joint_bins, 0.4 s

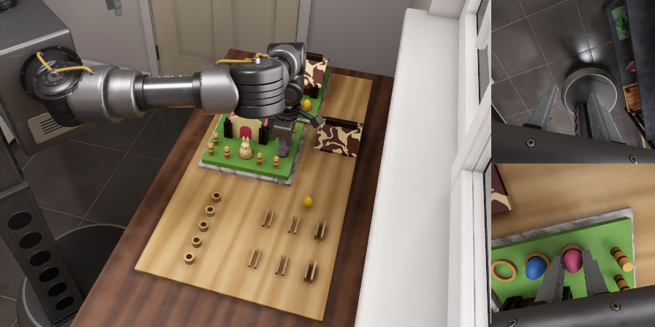R joints 102 46 -119 92 -69 8 8, 539 -396 62, 0 0 -100, -79 -61 0, 24. L joints 128 44 -118 132 -72 19 -2, 410 290 210, 0 0 -100, 7 -100 0, 40. Torso joints 747. Camera -116 -1094 1006, 41 55 -73, 80 -60 0

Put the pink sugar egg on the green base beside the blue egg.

127 127 128 127 129 128 127 53 128 128 128 127 128 128 128 93 128
